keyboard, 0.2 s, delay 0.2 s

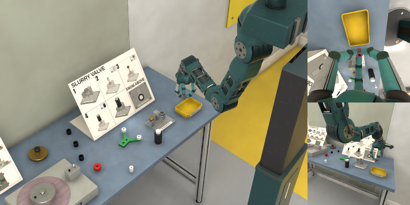R 152 1369 1662, 0 100 -1, 13 -1 -99, 13, tips 0 -13 152, 14 8 152, -13 7 152. Base. Camera 1497, 0 65 76, 100 0 0

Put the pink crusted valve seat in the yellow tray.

> d5 w3 x12
